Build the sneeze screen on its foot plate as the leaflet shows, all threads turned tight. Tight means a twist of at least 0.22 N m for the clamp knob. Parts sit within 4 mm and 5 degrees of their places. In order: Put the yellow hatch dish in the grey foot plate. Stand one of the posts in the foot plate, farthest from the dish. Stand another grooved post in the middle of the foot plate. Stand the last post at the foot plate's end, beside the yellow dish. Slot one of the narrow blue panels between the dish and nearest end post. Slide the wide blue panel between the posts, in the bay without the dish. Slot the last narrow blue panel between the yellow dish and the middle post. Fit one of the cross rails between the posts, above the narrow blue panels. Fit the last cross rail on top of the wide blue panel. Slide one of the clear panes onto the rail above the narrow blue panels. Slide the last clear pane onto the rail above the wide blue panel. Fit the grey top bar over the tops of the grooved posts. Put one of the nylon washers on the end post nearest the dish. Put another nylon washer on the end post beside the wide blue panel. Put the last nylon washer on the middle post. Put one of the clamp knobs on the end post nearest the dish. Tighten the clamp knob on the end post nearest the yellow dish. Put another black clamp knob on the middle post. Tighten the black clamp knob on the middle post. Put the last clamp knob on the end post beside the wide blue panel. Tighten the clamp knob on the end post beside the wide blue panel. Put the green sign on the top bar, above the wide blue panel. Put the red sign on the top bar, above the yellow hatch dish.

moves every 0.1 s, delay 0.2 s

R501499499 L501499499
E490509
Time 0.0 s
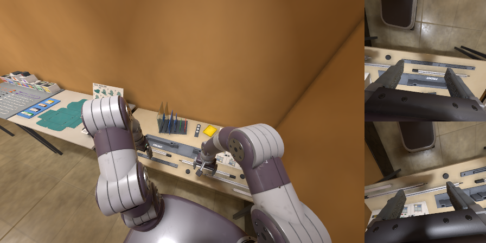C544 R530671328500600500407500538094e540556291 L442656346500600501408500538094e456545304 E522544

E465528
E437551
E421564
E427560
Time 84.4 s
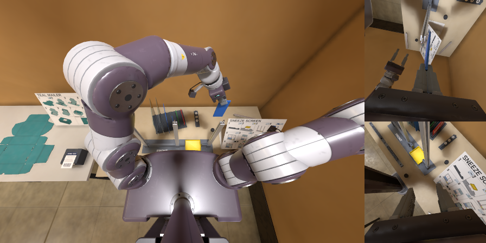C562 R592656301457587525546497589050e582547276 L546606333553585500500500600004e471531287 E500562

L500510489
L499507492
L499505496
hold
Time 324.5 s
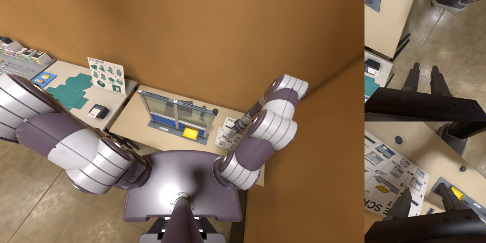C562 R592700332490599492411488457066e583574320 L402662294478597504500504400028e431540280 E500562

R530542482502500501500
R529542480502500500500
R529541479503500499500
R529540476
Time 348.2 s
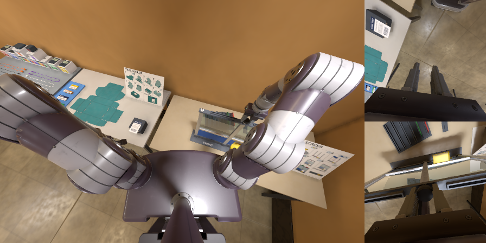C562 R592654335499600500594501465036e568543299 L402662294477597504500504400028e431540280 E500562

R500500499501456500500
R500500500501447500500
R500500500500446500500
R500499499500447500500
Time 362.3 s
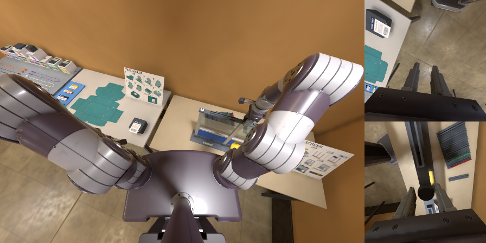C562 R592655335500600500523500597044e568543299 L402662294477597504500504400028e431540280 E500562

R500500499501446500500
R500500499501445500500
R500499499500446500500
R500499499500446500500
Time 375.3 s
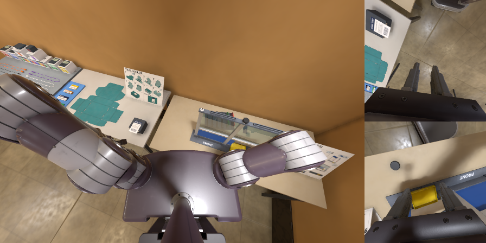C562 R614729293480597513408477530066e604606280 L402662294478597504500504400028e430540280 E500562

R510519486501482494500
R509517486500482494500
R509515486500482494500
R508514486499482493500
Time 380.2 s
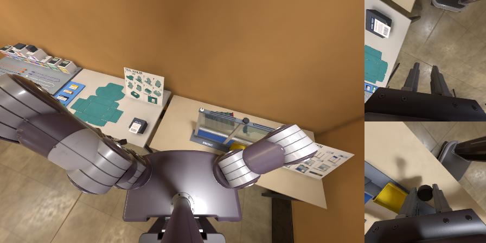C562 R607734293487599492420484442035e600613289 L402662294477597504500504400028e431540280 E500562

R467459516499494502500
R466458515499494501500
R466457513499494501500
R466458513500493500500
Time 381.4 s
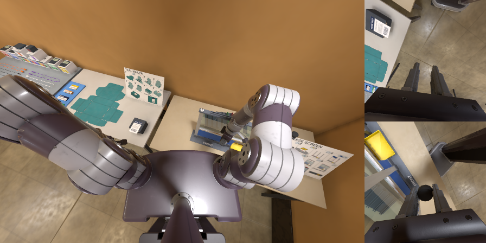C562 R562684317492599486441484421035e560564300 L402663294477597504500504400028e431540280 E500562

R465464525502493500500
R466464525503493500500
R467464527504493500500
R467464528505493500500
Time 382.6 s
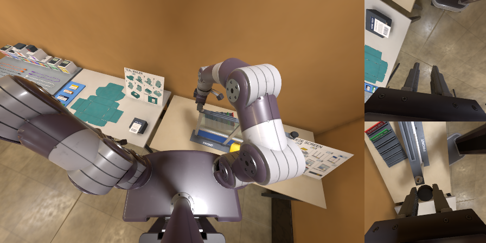C562 R525646355500600498465498406035e538549301 L402663294478597504500504400028e431540280 E500562

hold
hold
hold
R501499499
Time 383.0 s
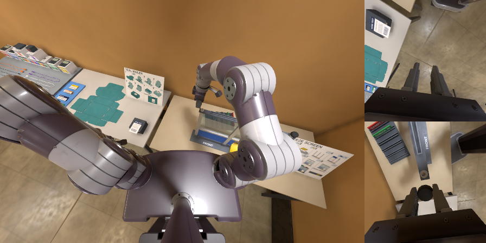C562 R524646360500600500467500406035e537551304 L402663294478597504500504400028e431540280 E500562

R504500498
R510502496e503497499
R514505493e505496500
R516508492e506498499
R515508493e505500499
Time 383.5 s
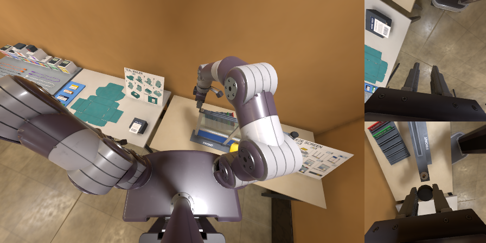C562 R525646359500600500467500406035e538550303 L402663294478597504500504400028e431540280 E500562

R509506496e503501500
R504505497e501502501
Re500501501
hold
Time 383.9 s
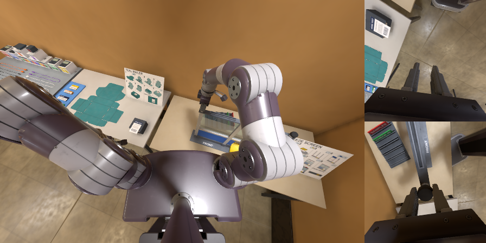C562 R531650357500600500467500406035e540550303 L402663294478597504500504400028e431541280 E500562

hold
R501499499
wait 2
R502499499
hold
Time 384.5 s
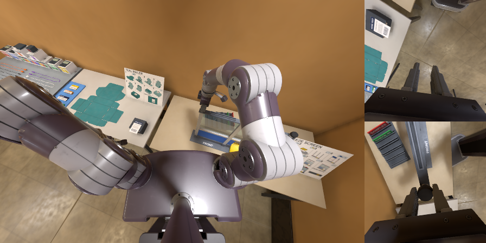C562 R531651357500600500467500406035e540550303 L402663294478597504500504400028e431541280 E500562

hold
hold
R500500499
R499502500
R499503500
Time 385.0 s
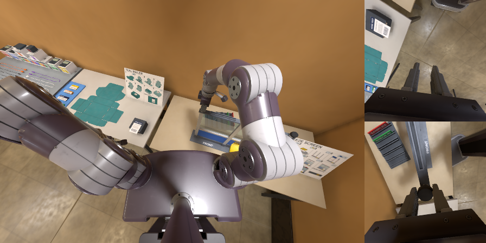C562 R532651357500600500467500406035e540550303 L402663294478597504500504400028e431541280 E500562

R499502500
R499502500
R499503500
R500503499
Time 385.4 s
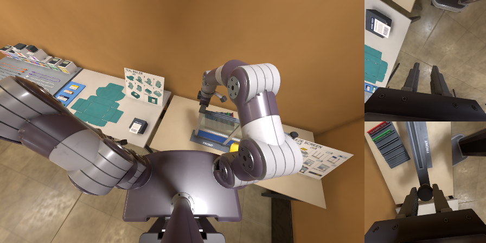C562 R531652357500600500467500406035e540551304 L402663294478597504500504400028e431541280 E500562

R501502499
hold
hold
hold
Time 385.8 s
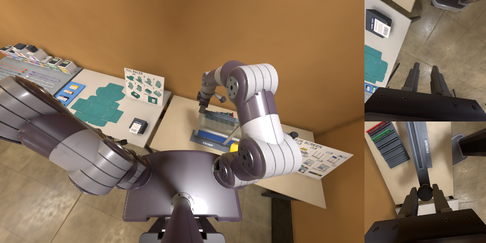C562 R531653357500600500467500406035e539552305 L402663294478597504500504400028e431541280 E500562

R501501499
R501502499
R500502499
R500503499500503500500
R500503499500522500500
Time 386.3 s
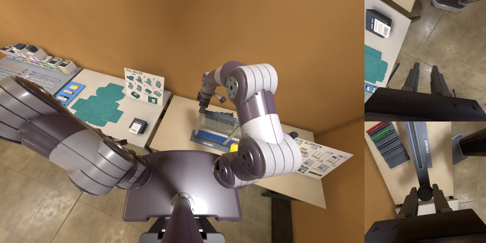C562 R531654357500600500467500406035e540552305 L402663294478597504500504400028e431541280 E500562

R500503499500542500500
R501503500500551500500
R501503500500553499500
R501503499500552499500
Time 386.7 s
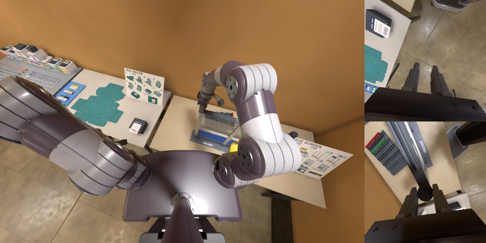C562 R531654357500600500447500415035e539552306 L402663295478597504500504400028e431541280 E500562

R501503499500553499500
R501503499500553499500
R502503499500553499500
R502502499500553499500
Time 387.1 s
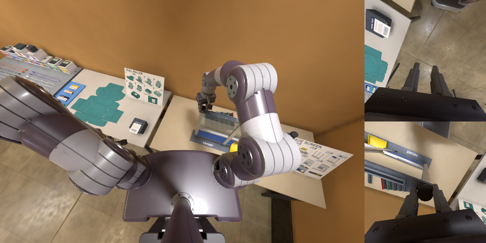C562 R531654357500600499401500488035e540552306 L402663294478597504500504400028e431541280 E500562

R502502499500553499500
R502502499500553499500
R503502499499553499500
R503502498499553499500
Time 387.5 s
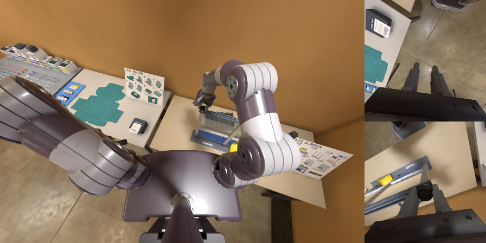C562 R531654357500600500422500563035e540552306 L402663294478597504500504400028e431541280 E500562

R503502498500553499500
R503502497500553499500
R503502497499554499500
R503502498499553499500
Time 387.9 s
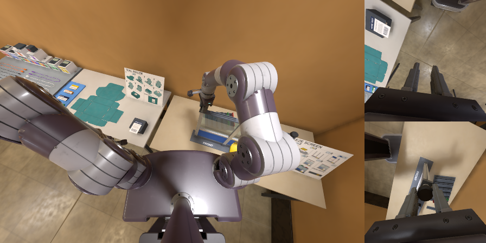C562 R531654358500600500490500599035e540551306 L402663294478597504500504400028e432541280 E500562

R503502497499553499500e500504499
R503502497499553499500
R503502497499549499500
R503502497499531499500
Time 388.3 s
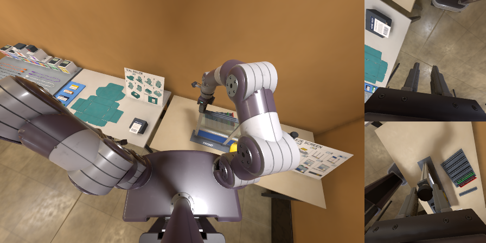C562 R531654358500600500564500576035e540552306 L402663294478597504500504400028e432540280 E500562

R503502497500511500500
hold
hold
R503502497499499500510
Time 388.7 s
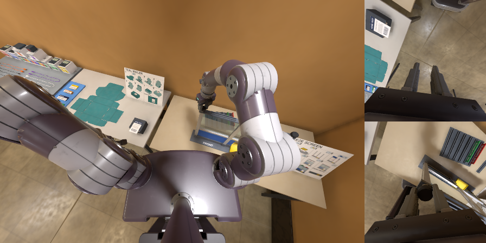C562 R531654357500600500592500539035e540551305 L402663294478597504500504400028e431540280 E500562

R504503496499494500500
R503501497500475500500
R501499498500456500500
R500499499500448500500
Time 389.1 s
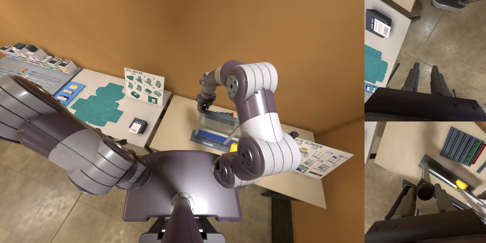C562 R531654357500600499590501543045e540552306 L402663294478597504500504400028e431540280 E500562

R500500499500446501500
R500500499500446501500
R501500499500446501500
R501499499500446501500
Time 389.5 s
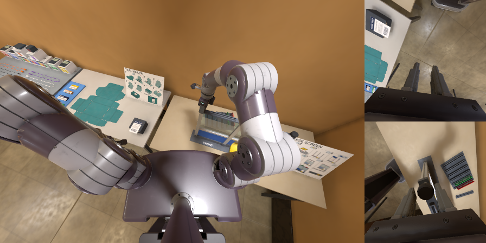C562 R531654357500600499538500592045e540551306 L402663294478597504500504400028e431540280 E500562

R501499500500446500500
R501499500500446500500
R500500499499447501500
R500500499499446501500
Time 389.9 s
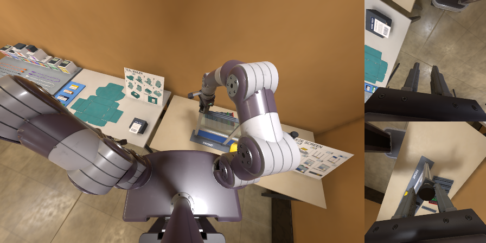C562 R531654357500600500467500595045e539551306 L402663294478597504500504400028e431540280 E500562

R501499499500446501500
R501499499500446501500
R501499499500445501500e500502499
R501500499500445500500
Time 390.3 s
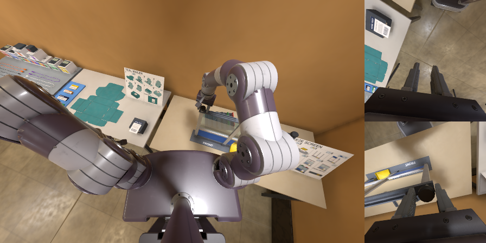C562 R531655357500600499405500532045e540551306 L402663294478597504500504400028e431540280 E500562

R501499499500446500500
R500499499500446501500
R500500499500447501500
R501500499500446501500
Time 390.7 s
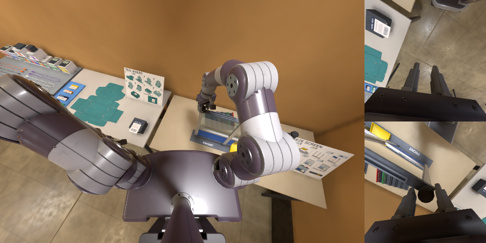C562 R531654357500600499408500461045e539551306 L402662294478597504500504400028e431540280 E500562

R501499499500446500500
R501499499500446500500
R501499499500446501500
R501500499500446501500
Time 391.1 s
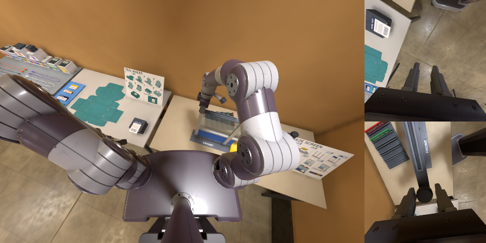C562 R531654357500600499476499403045e539551306 L402662294478597504500504400028e431540280 E500562

R500500499500446501500
R500499499500446501500e500502499
R501499499500446500500
R501499499500446500500
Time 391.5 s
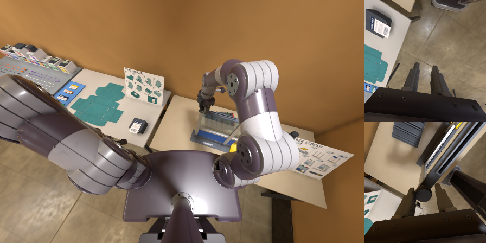C562 R531654357500600499555499416045e539551306 L402662294478597504500504400028e431540280 E500562

R501499499500451501486
R501500499500470501500
R501500499500496500500
R502500498500524500500
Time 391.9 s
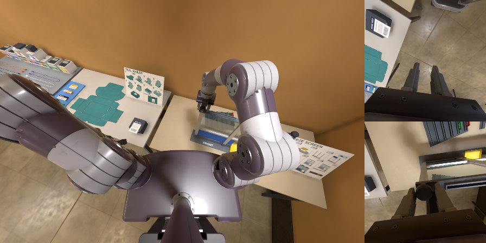C562 R531654357500600499598500481038e539551306 L402662294478597504500504400028e431540280 E500562

R502500498500544500500
R503500498500553499494
R503500498500556499500
R503500498500556499500
